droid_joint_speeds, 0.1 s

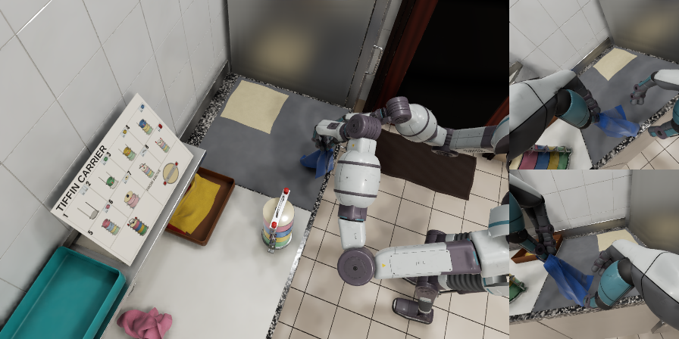R joints 44 26 -12 131 29 -84 66, 671 -119 149, 23 62 -75, 94 -33 2, 60, tips 21 18 154, 30 98 155, 6 98 155. L joints 91 25 -53 112 42 -101 52, 719 -21 232, 0 0 -100, -98 20 0, 0, tips 20 -48 153, 29 -64 155, 5 -62 155. Torso joints 445. Base. Camera 629 892 1519, 20 -47 -86, -92 -39 0

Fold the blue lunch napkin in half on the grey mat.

[-0.23, -0.19, 0.03, 0.10, -0.27, 0.18, 0.25, 0.49, 0.000, 0.000, 0.000, 0.000, 0.000, 0.000, 0.000, 0.000, 0.000, 0.00, 0.00, 0.00, 0.00, 0.00, 0.00, 0.00, 1.00, 0.000, 0.000, 0.000, 0.000, 0.000, 0.000, 0.000, 0.000, 0.000, 0.000, 0.000, 0.000, 0.00]
